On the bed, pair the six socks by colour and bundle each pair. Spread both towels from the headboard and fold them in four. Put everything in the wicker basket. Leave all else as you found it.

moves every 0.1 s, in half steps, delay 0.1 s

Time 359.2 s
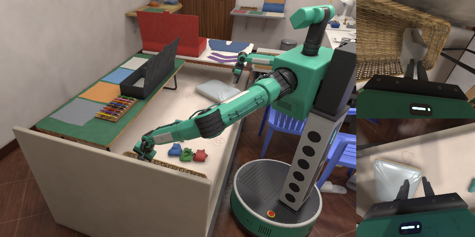C536 R614736711487599505464500407036e710682681 L448751497463591521415458533010e532647445

L504500498500500502500
hold
L502496500
hold
hold
hold
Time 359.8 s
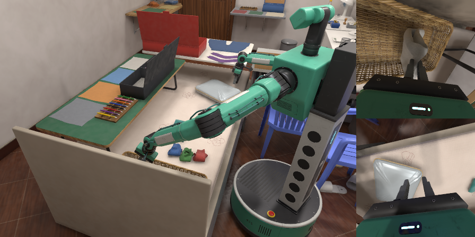C536 R614736711487599505464500407036e710682681 L449752497463591521416458533010e532646445

L510504497
L518514493
L527524490
L535532487
L537536485500502500500
L537538483500502498500
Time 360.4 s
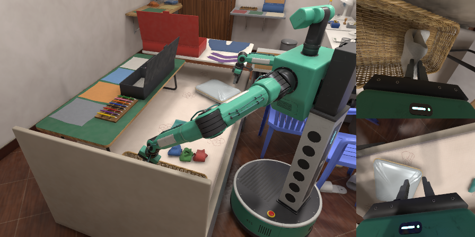C536 R614736711487599505464500407036e710682681 L454758495463590521416458533010e533646444

L537538485500500498500
L537540485
L535538487500500500500
L537538487500500498500
L537540485
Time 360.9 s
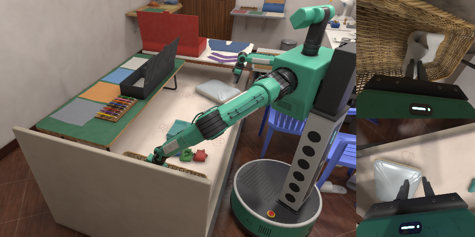C536 R614736711487599505464500407036e710682681 L463768491464591521415459533010e533648444

L533540486
L529542486498502498500
L525542488
L522536492498500498500
L514526493498500498500
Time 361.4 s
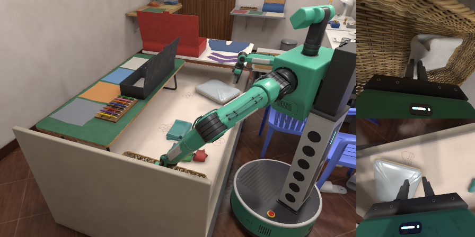C536 R614736711487599505464500407036e710682681 L470778488466592520415461534010e533653445

L508512495
L504504500
L502498500500500500500
hold
hold
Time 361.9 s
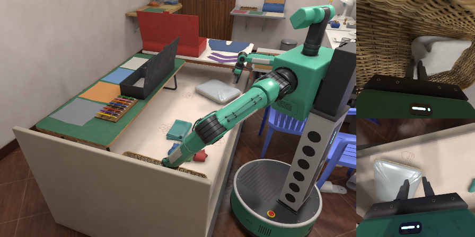C536 R614736711487599505464500407036e710682681 L473784487467592519414462534010e533656446

hold
hold
L516492495500500496528
L527488490497500492500
L535480487495500490500
L535472489493500488500
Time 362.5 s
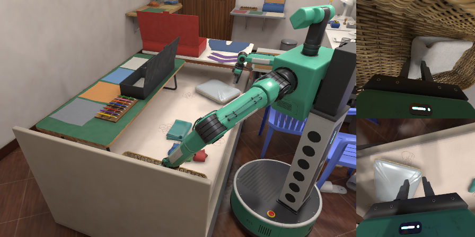C536 R614736711487599505464500407036e710682681 L474783486469593519413464534029e533653445

L529464490493500488500
L522458494493500488500
L514454497493500490500
L508452499493500490500
L504452502495500492500
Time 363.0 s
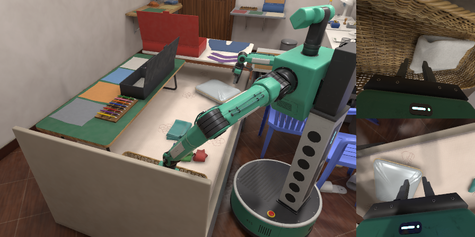C536 R614736711487599505464500407036e710682681 L481774484479597513410476536038e534645442

L502452504495498492500
L502452504496496494500
L500452506496498494500
L498452506498498494500
L496454506498498494500
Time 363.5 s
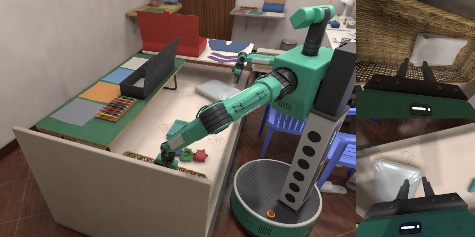C536 R614736711487599505464500407036e710682681 L482762485485599508408483536038e536637440

L500470504498498496500
hold
hold
L500498500
hold
hold
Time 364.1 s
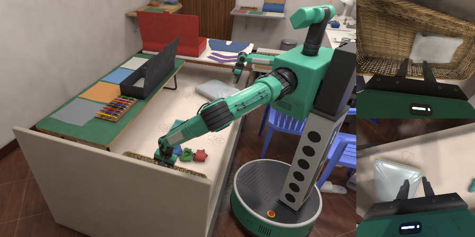C536 R614736711487599505464500407036e710682681 L481756486488599507407486535038e537635439

hold
L500500500
hold
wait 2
L505482516500496498512
L508466533500490496500
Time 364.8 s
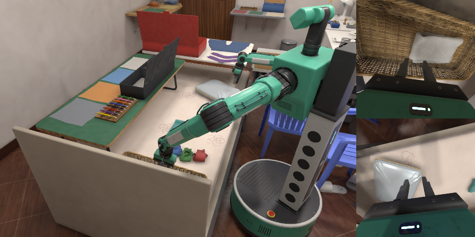C536 R614736711487599505464500407036e710682681 L481756486488599507407486535038e537635440

L512450557500484496500
L515444575500478494500
L516454585502474494500
L516470589502474496500
L517480593502472498500
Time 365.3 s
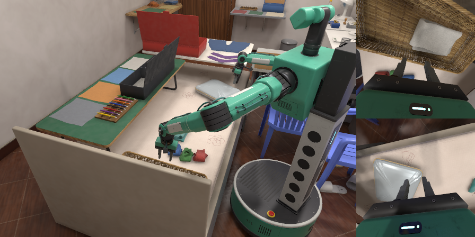C536 R614736711487599505464500407036e710682681 L483746501491599505402490519050e536636440

L517484597504470500500
L517488599504470502500
L517490601504470502500e473556542
L518490603504470502500e470556552
L516490605504470502500
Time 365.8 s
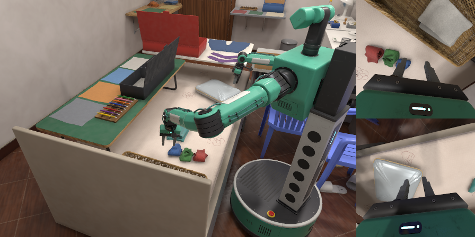C536 R614736711487599505464500407036e710682681 L487742526490599505401490493050e531649448

L519494603504470502500
L519494603504470502500
L519496601504470502500
L519496601502470502500
L521500597502470502500
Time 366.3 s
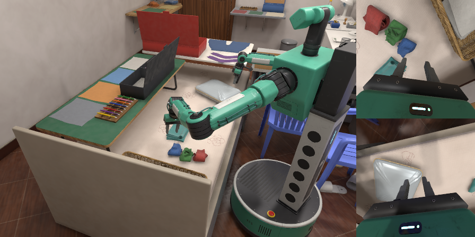C536 R614736711487599505464500407036e710682681 L491741553487599505407489466050e524663464

L523502599500472504500
L525510598500472506500
L525514598500472506500
L523522597498472506500
L523524599498472506500e504540610
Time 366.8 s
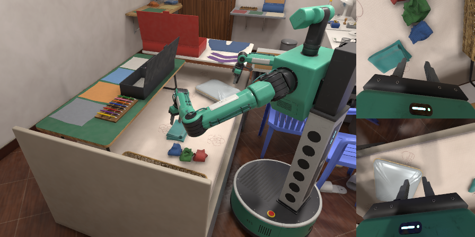C536 R614736711487599505464500407036e711682681 L496743579483598502419487443050e520677487

L525530598500472506500
L525532596501472508500
L527538592500472506500
L527540590500472506500
L526542586500472506500
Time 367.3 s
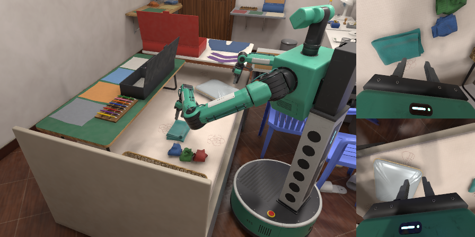C536 R614736711487599505464500407036e711682681 L502752604478597496437482424050e524688515

L526542584498474506500
L526544580498476506500
L526550576498480506500
L523560571500482506500
L523566565500484504500
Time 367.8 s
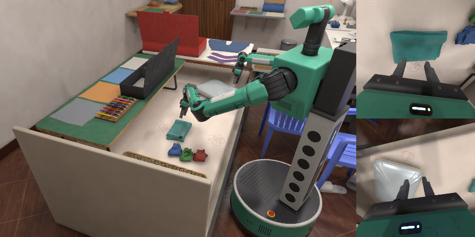C536 R614736711487599505464500407036e711682681 L508764626475596488457478412050e535694542

L518558551498488504500
L513542537498492504500
L507522518
hold
hold
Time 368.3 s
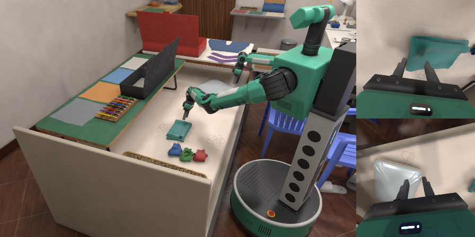C536 R614736711487599505464500407036e711682681 L513777639473595484467475409050e549695562

hold
hold
L500498498
L500502498
L500508498502500502500
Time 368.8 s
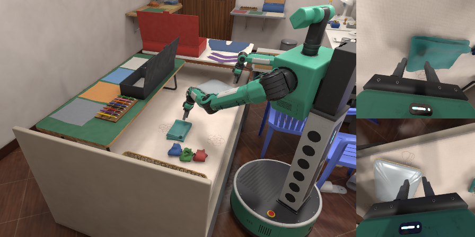C536 R614736711487599505464500407036e711682681 L512777639473595484467476409050e549696561

L498516496502500504500
L498524496504500506500
L498528498504500506500
L498530498505500508500e515502513
L498526498504500506500e513502513
